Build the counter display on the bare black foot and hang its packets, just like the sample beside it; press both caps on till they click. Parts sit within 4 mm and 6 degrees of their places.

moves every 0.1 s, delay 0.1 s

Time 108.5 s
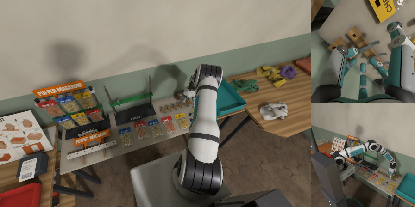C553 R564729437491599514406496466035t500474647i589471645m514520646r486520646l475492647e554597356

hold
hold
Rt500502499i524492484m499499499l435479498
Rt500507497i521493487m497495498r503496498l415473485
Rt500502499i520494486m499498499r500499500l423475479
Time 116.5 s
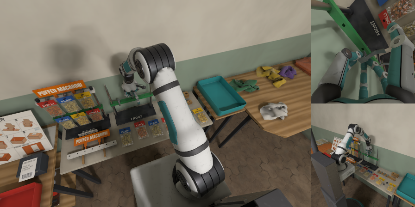C553 R455687414495599515406500465012t500485645i589471645m506512645r494512645l475491647e500565334

R501506503
hold
hold
hold
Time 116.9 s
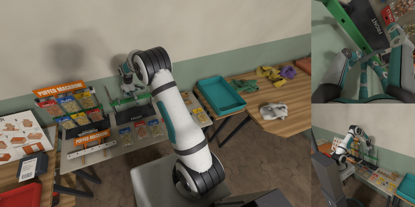C553 R454690416494599515406500465012t500485645i589471645m506512645r494512645l475491647e499568335

R501499500
hold
hold
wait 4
R501504499
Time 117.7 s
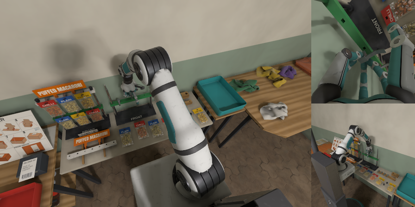C553 R454691416494599515406500465012t500485645i589471645m506512645r494512645l475491647e499568335

R502509499
R502509500
R501507500
R501505500
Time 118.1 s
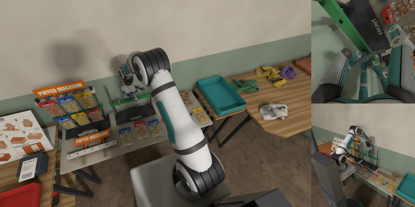C553 R454694416495599515406500465012t500485645i589471645m506512645r494512645l475491647e499570336

R501504499
R502502499
hold
hold
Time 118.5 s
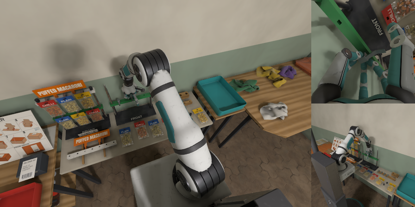C553 R454696416494599515406500465012t500485645i589471645m506512645r494512645l475491647e498571337

hold
hold
hold
R502499500
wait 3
R502503499
R502506499
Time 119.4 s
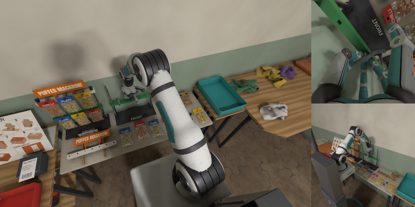C553 R454696416494599515406500465012t500485645i589471645m506512645r494512645l475491647e498571337

R502507499
R501504500
R501502500
hold
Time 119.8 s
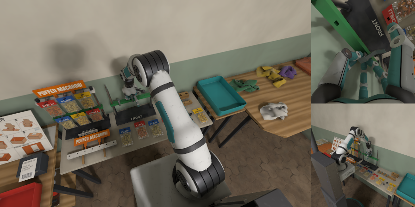C553 R454699416494599515406500465012t500485645i589471645m506512645r494512645l475491647e498573338

hold
hold
Rt500514488m501496495r499498495
Rt500484499m507510500r493510500
Rt500482496r493510499
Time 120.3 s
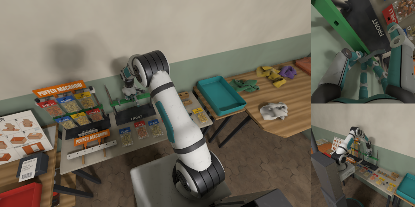C553 R454699416494599515406500465013t500485645i589471645m507513645r494513644l475491647e498573338

Rt500479498m508509499r492509499
Rt500492502m506507500r494507501
Rt500503505m503501502r497501503
Rt500507505m500498503r500498504
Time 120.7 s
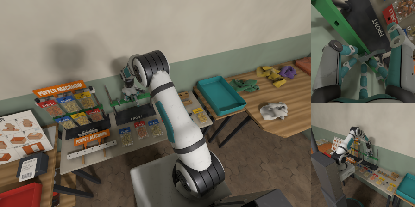C553 R454699416494599515406500465043t500466642i589471645m514522643r486523643l475491647e498573338

Rt500506502r501496502
hold
Rr501498500
Rm500499500
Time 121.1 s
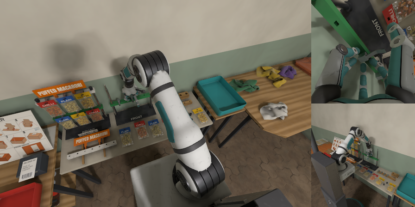C553 R454699416494599515406500465036t500473646i589471645m514520646r486520646l475491647e498573338

hold
R501497498
R503487495
R505476491500501500500
R512474485500505501500
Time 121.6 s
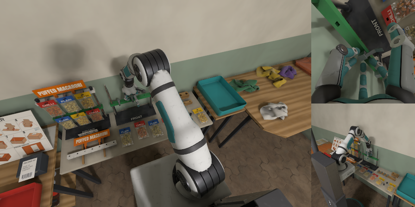C553 R455696415494599515406500466035t500473646i589471645m514520646r486520646l475491647e498571337

R520480481500510502500
R528490487501517503500
R533498495501523504500
R536502499501527505500
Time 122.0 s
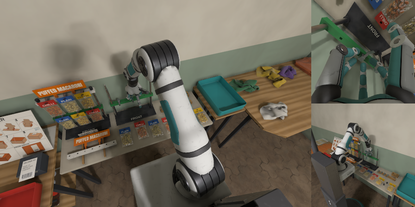C553 R464689409494598517401497485035t500473646i589471645m514520646r486520646l475491647e503560332

R538502500501530505500
R538502500501531506500
R538502500501530506500
R539502500501530505500
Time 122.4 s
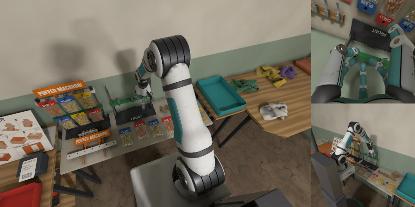C553 R482691410494597522407487534035t500473646i589471645m514520646r486520646l475491647e512556331

R538503500501531505500
R537504501501531505500
R537505502501530505500
R536507504501530505500
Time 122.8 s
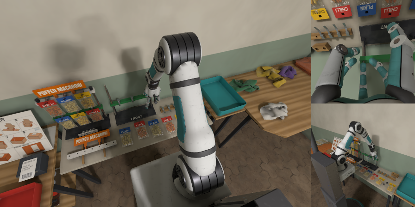C553 R498693411497597525434480572035t500473646i589471645m514520646r486520646l475491647e519554332

R535509505502530506500
R535510506502530506500
R534511506501531505500
R533513508501531505500
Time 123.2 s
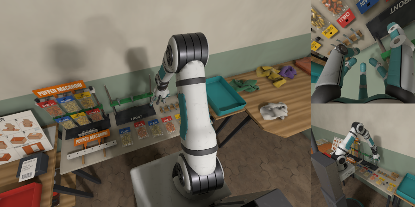C553 R511697413500596527469474592035t500473646i589471645m514520646r486520646l475491647e523556334

R532514509501530505500
R531516510501530505500
R531517511502531505500
R530518513502531505500
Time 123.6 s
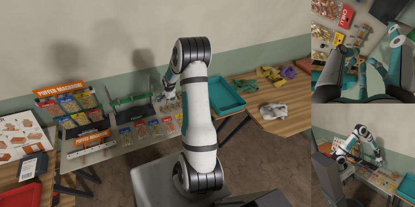C553 R525704418505596527515473595035t500473646i589471645m514520646r486520646l475491647e528561340

R530518512502531506500
R530518512502530506500
R530518512501530505500
R529517512501530505500
